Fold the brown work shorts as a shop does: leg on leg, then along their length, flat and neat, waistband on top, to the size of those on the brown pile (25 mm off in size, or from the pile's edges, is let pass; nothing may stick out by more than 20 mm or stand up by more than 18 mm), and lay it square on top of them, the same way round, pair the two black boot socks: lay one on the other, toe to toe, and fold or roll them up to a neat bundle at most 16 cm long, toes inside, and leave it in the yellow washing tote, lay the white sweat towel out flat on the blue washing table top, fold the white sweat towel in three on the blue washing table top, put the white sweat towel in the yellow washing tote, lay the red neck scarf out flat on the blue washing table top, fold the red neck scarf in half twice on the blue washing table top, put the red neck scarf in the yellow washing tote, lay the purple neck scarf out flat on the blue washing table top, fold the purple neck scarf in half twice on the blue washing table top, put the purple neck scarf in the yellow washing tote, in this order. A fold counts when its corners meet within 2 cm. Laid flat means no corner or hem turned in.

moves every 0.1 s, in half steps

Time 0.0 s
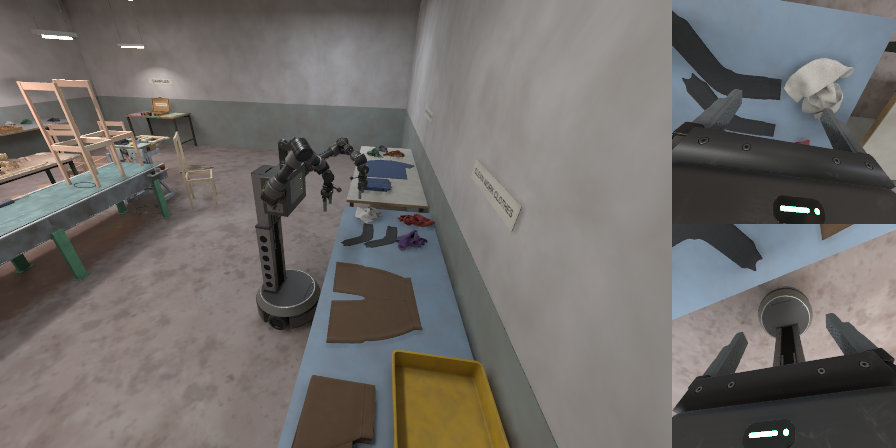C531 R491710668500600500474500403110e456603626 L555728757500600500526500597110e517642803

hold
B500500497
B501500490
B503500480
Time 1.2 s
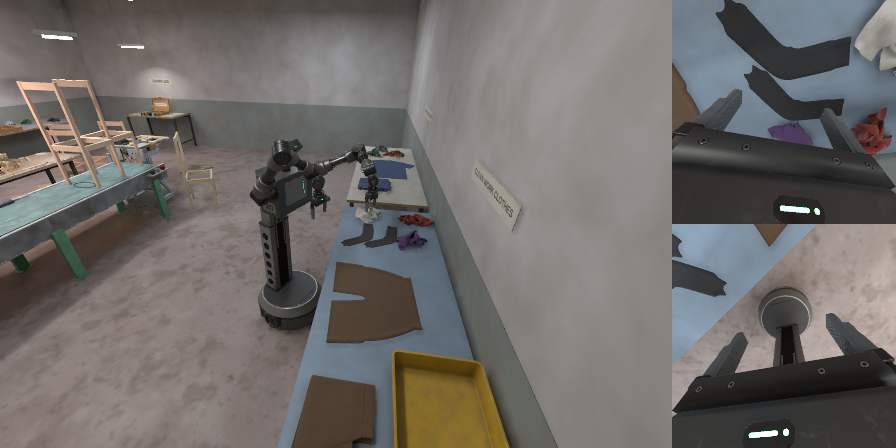C531 R477710637500600500442500419110e432603611 L568728698500600500558500581110e547642758

B510499419
L498500498 B510499418
B510499419
B510499421
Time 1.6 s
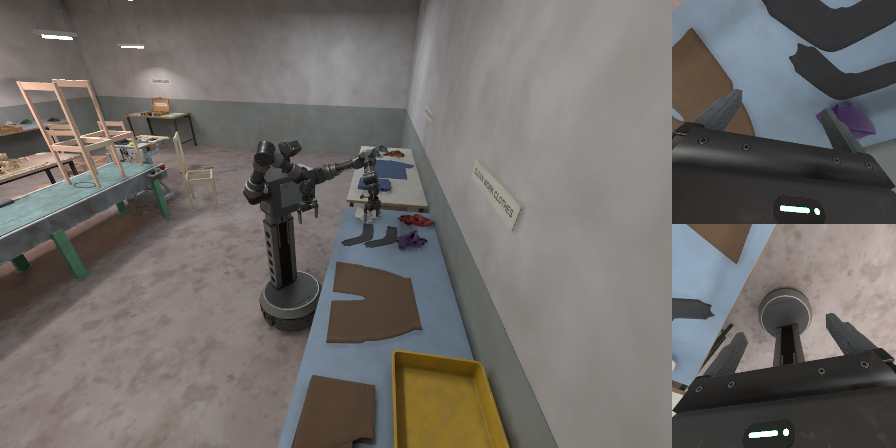C531 R461710620500600500424500435110e411603606 L564728657500600500576500565110e558642721

B510499423
B509499429
B508499433
L500498502 B507499440
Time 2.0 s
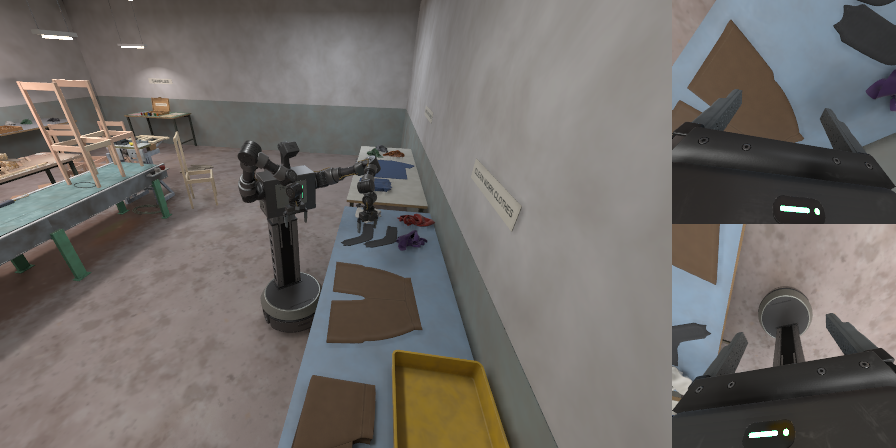C531 R444710608500600500412500453110e392603605 L553728622500600500588500547110e561642685

B507499447
B506500456
L503500504 B504500463
B503500473
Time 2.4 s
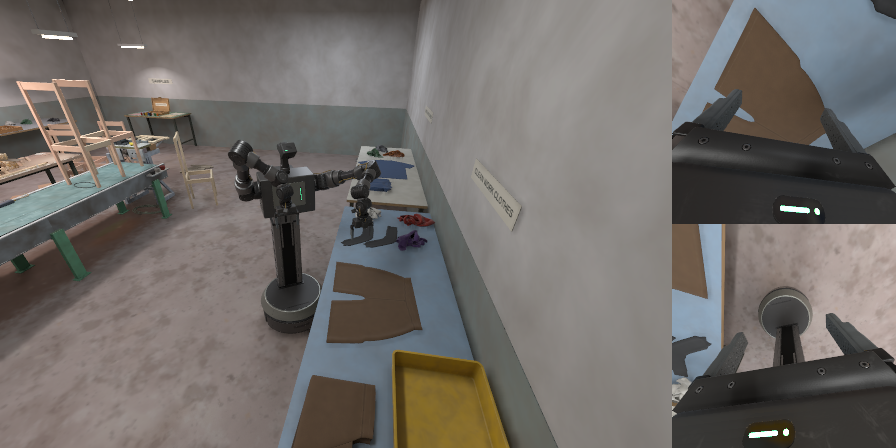C531 R433710603500600500407500464110e380603607 L543728604500600500593500536110e558642663

B502500483
R503498504 L501500504 B502500494
B506500499
B517500501
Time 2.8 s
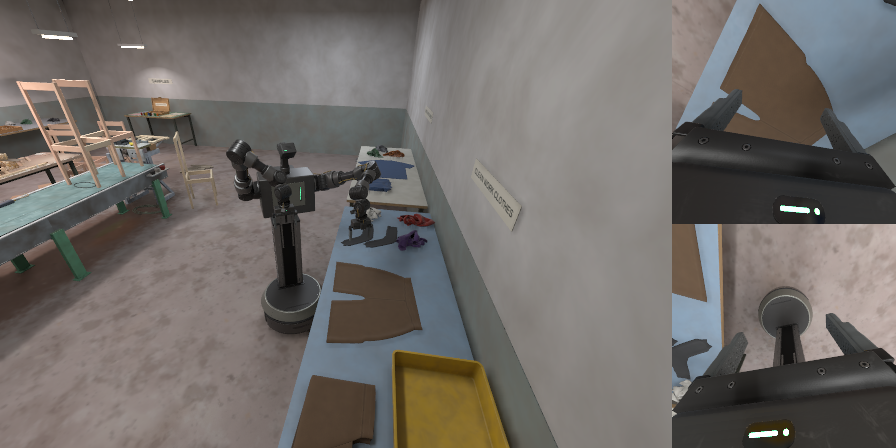C531 R432710602500600500406500466110e378603607 L541728600500600500594500534110e558642657

R501502496 B530500501
B542500501
B550500501
B557500501
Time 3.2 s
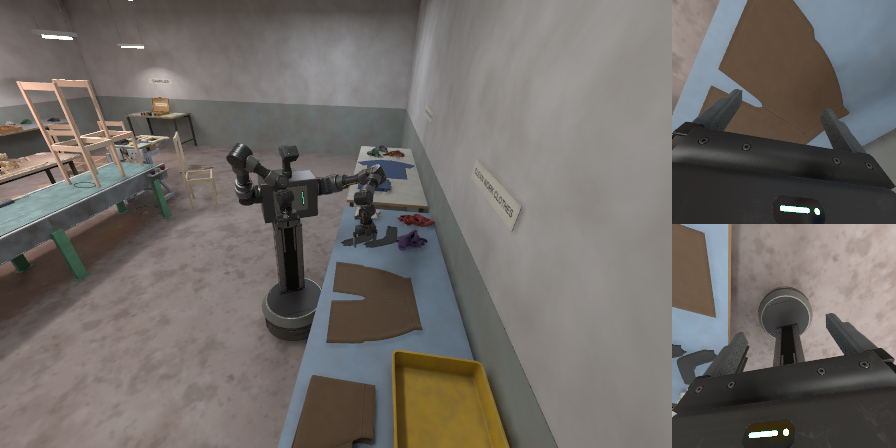C531 R438710583500600500406500466110e383603592 L548729582500600500594500534110e563642642

B563500501
B565500501
B565500501
B561500501
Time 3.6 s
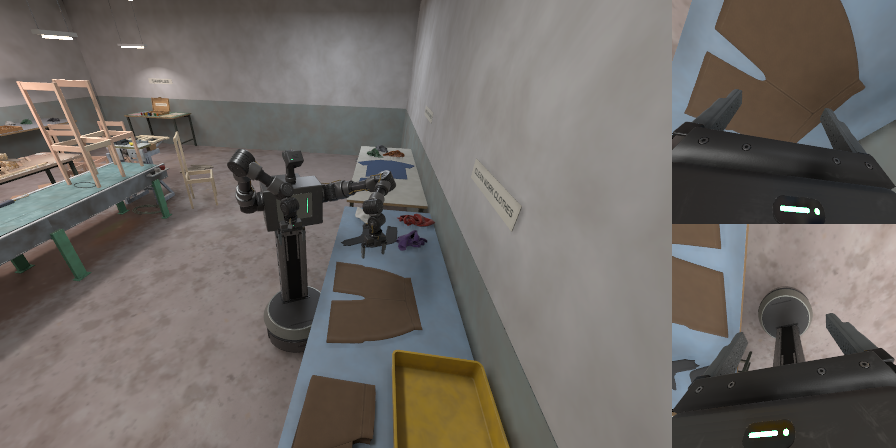C531 R448710557500600500406500466110e393603566 L558729556500600500594500534110e573642616

B555500500
B547500500
B536500500
B525500500
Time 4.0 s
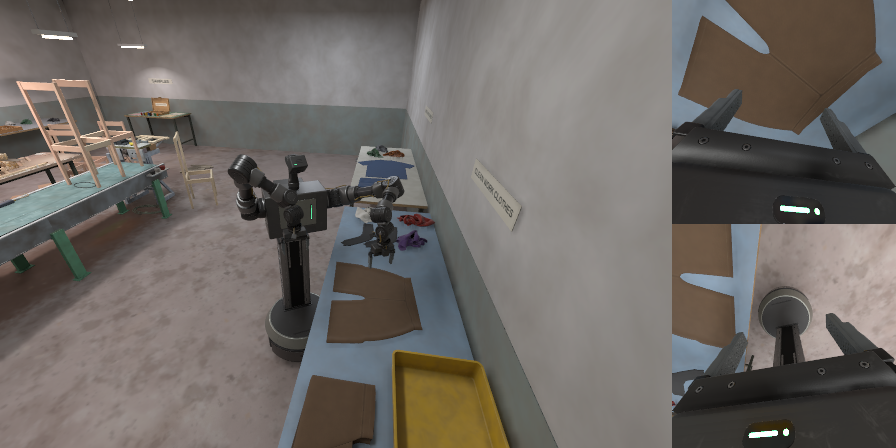C531 R454710539500600500406500466110e400603546 L564729538500600501594500534110e580642597

B512500500
B503500503
B501500510
B502500520
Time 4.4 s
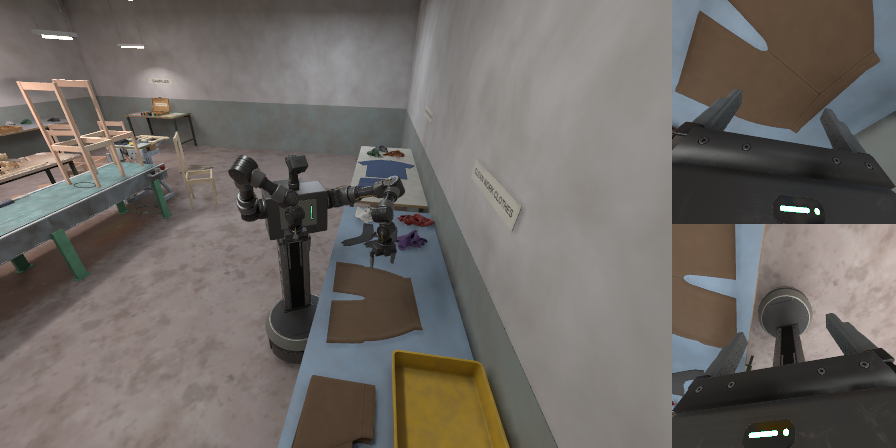C531 R456710539500600500407500464110e402603542 L566728540500600500593500536110e581642595

R504500499 L504500501 B503500530
B505500540
B506500549
B507500557
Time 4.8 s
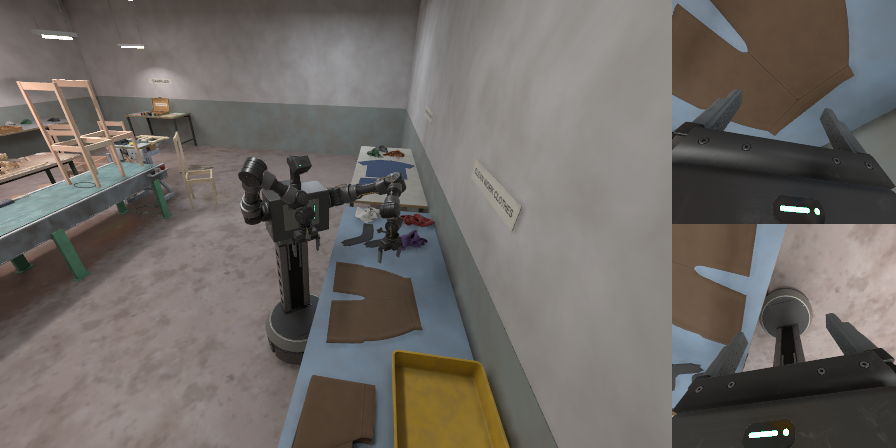C531 R470710539500600500412500453110e414603537 L579728554500600500588500548110e586642610

B507500564
B508501569
L500500502 B509501574
R502500502 B510501576
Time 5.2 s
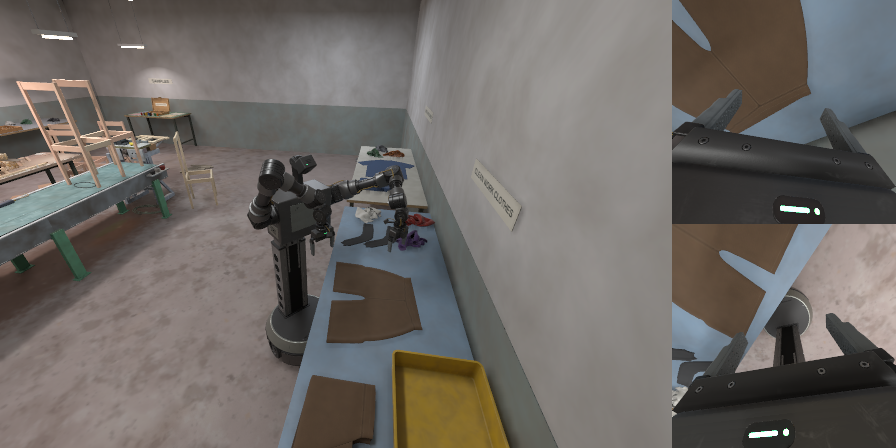C531 R491710545500600500424500435110e436603531 L594728583500600500576500565110e589642638

B510501579
B510501581
L498498502 B510501581
B510501581
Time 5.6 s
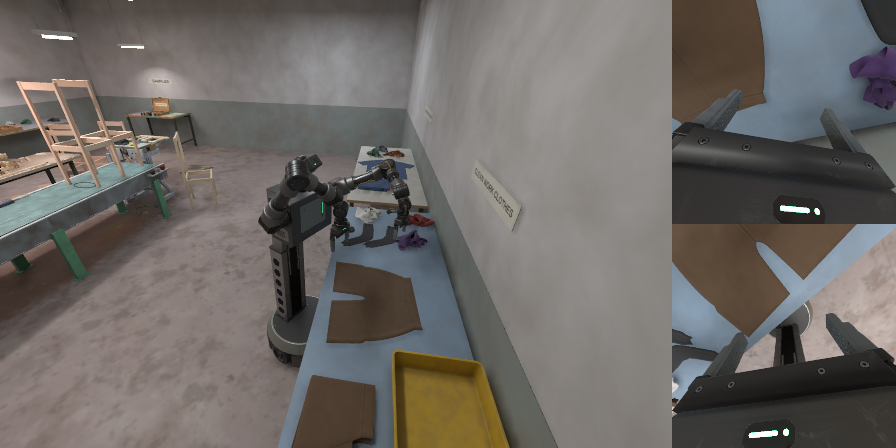C531 R513710556500600500442500419110e462603529 L604728617500600500558500581110e586642669

B510501578
B509501572
R500500498 B508501567
B507501562
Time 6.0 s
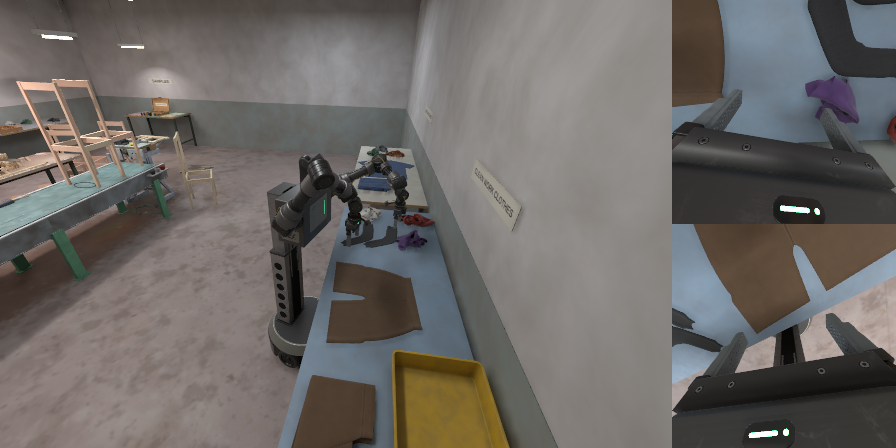C531 R530710570500600500461500408110e487603533 L605728650500600500539500592110e576642697

B507501555
L498500498 B506500546
B504500537
L499500496 B503500529
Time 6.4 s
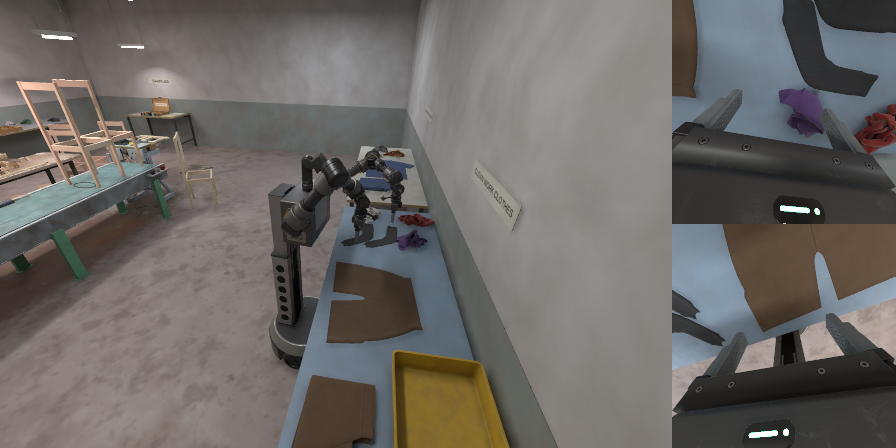C531 R538710580500600500473500404110e502603539 L603729669500600500527500596110e566642714

R497500496 B503500520
L499498496 B501500510
R497500496
hold
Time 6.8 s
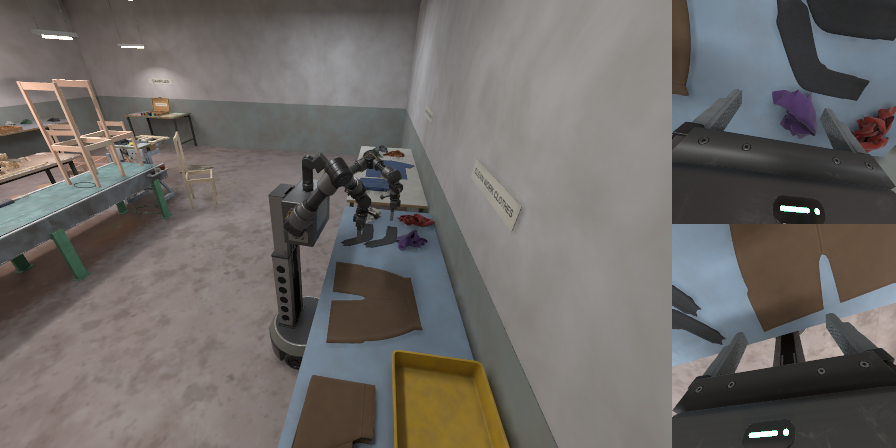C531 R540710582500600500476500403110e506603540 L602728673500600500524500597110e563642718

hold
hold
hold
R500502502500502500500 L500500498500502500500
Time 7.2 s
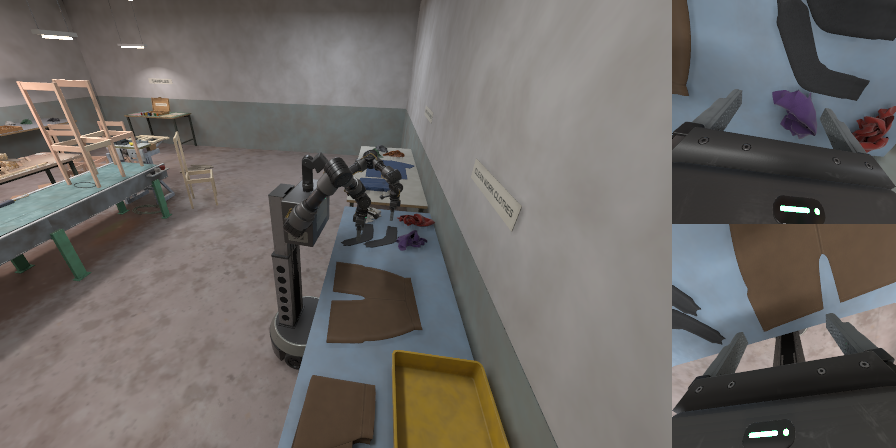C531 R539710582500600500476500403110e505603540 L602728673500600500524500597110e564642718

R498504500500506500500 L499500496500506500500
R496506503500510500500 L501500492502510498500
R497510505500514500496 L502502488502514498496
R497514507500520500500 L501504482502520498500
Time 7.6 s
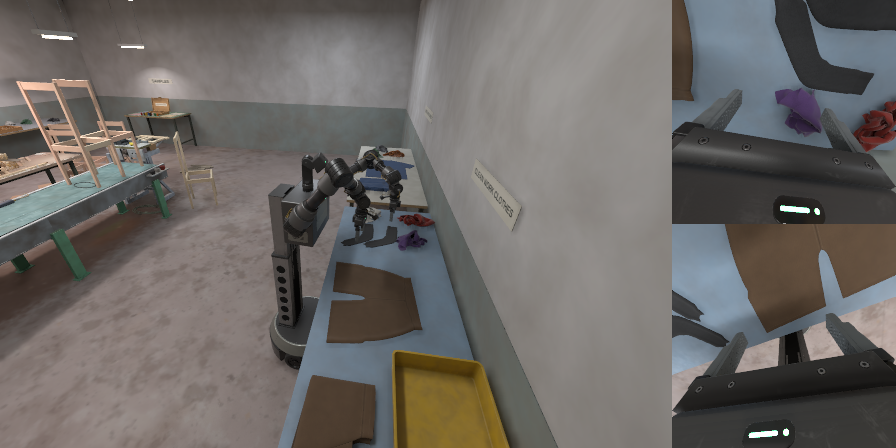C531 R539712583500600500468500405108e507603541 L602729671501600501532499595110e564642716

R495518509500526500494 L502506477502526498494
R493522509500530500500 L504506473502530498500
R492526511500534500497 L503508471502534498497
R494528511500538500500 L503510467503538495500
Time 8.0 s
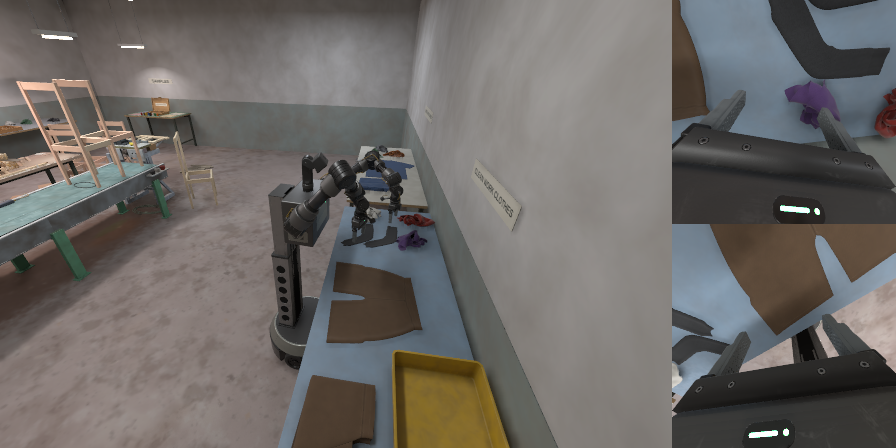C531 R538717585500600500447500415101e510606542 L603730665503600502553497585101e566642712

R492528513500538500497e519512517 L503510467503538495497
R492528513500538500500e517512518 L505512467503538495500
R492528513500538500500e519514517 L505512467503538495500
R492528513500538500500e521516515 L505514465503538495500
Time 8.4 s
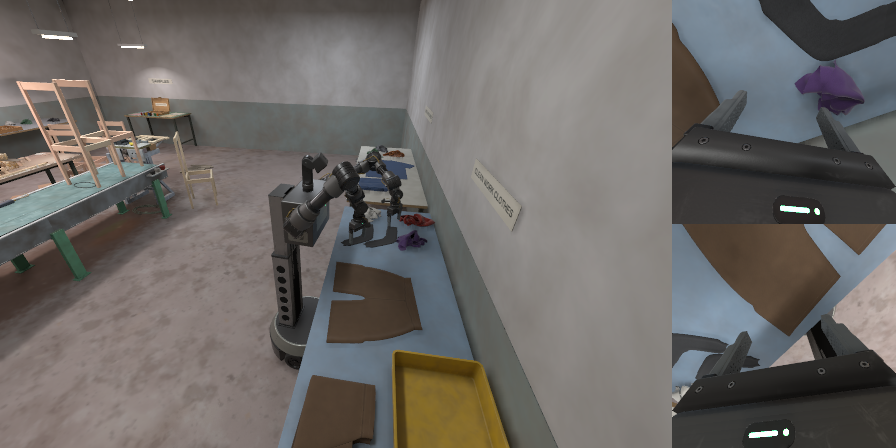C531 R536723588500600500426500433098e514609546 L604733658507600503574493567098e568642706

R492530513500538500495e523516515 L504514463501538496495
R492530513500538500500e523518517 L504514463501538496500
R492530513502538500497e521518517 L505516465504538497497
R492530515500538500500e521518517 L504518463504538497500
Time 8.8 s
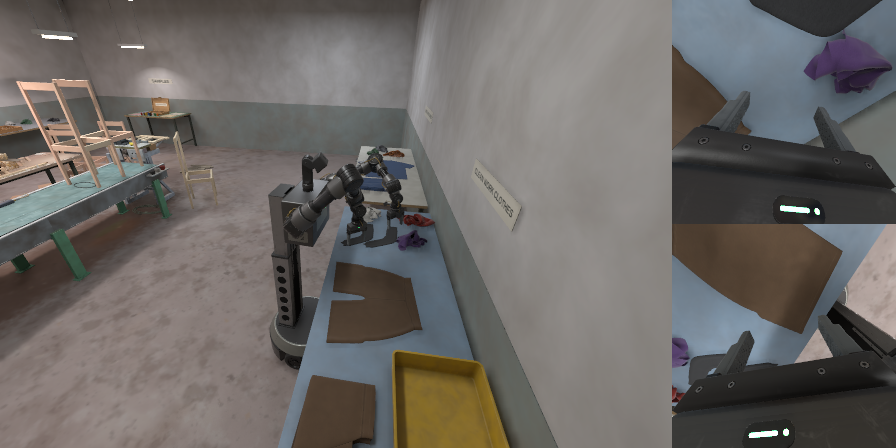C531 R535729591500600500410500456090e519612549 L605736651510599503589490544090e570642699

R492530513500536500497e521520519 L504516463503536495497
R492530515500538498500 L504516463503538495500
R490530516500538500497 L504518463503538495497e510516476
R490530516500538500500 L504520463501538496500e513524478
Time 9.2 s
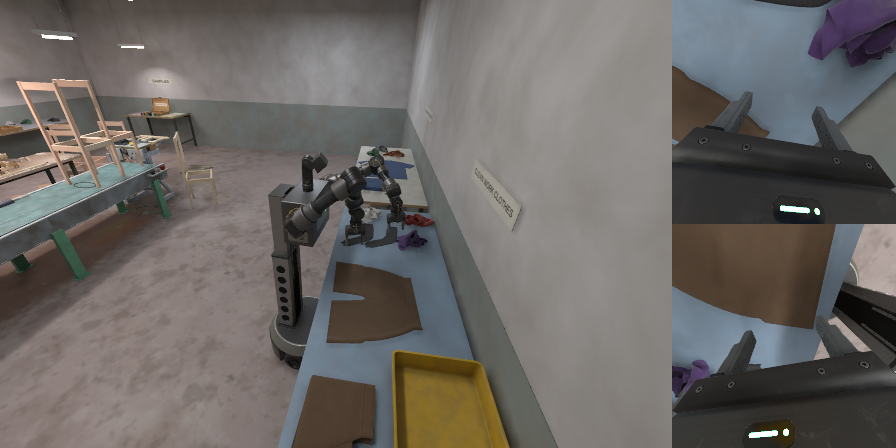C531 R533735594500600500402500482084e524617554 L605740643514599502597486518084e572644692

R492530513500538500500 L504520461501538496500
R492532513500538500500 L504520461503538495500
R492532515500538500495 L504520459503538495495
R490532516500538500500e525534516 L504520459503538495500
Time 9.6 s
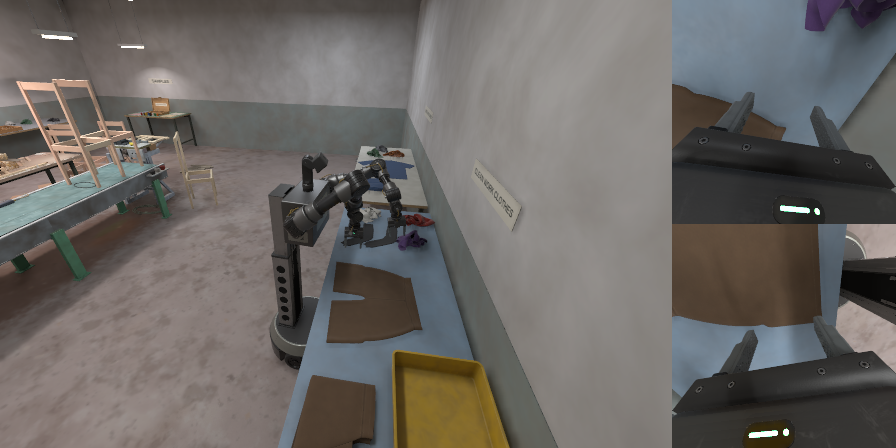C531 R531742597499600500401499510079e528622558 L606744634516599500598484490079e573648686

R490532516500538500496e530542507 L504520461505536495496
R490532516498538500500e530544509 L506522461507536495500
R492532513498536502497e526544512 L506522459509536494497
R490534514498536502500e525542514 L506524459511538494500
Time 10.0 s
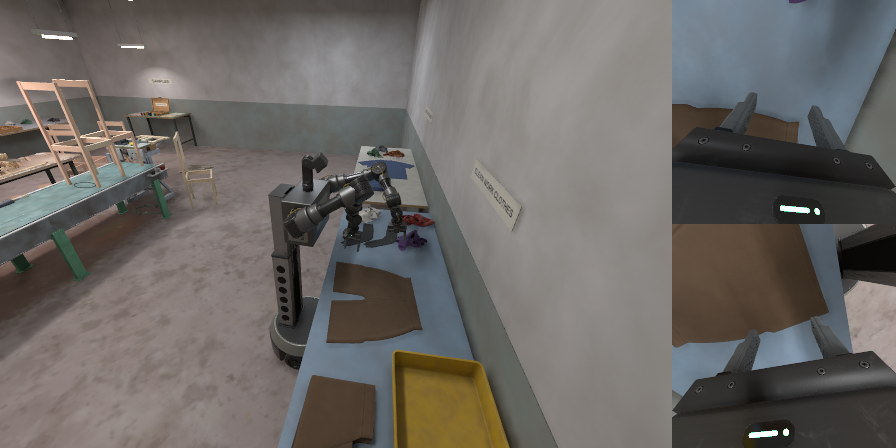C531 R530749600498600499407498537072e534631560 L607749626520598500591482464072e574650677

R488534516498538502497e524546512 L504526459511538494497
R488532516496538503500e523546515 L504528459509536494500
R490534516496538503497e524550508 L506528459509536494497e504530459
R489534518498538502500e527558504 L506530459509536494500e503534457
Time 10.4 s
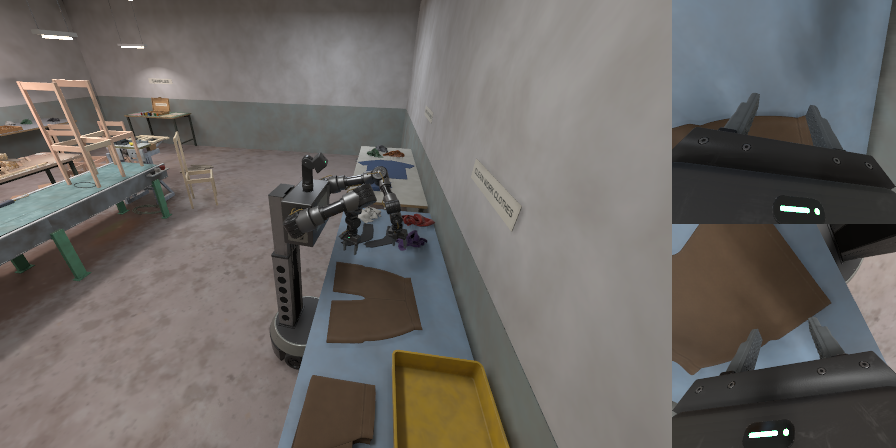C531 R527756604496600498421498561066e539640563 L608755618524597502577482439066e574654667

R489536518499538504497e526564500 L505532457511536492497e499530454
R490534516499536504500e519554507 L505532455511536492500e497530454
R488536516498538502496e514548514 L505534455511538494496e497538456
R489534518496538503500e514552510 L505534457509536494500e497534458
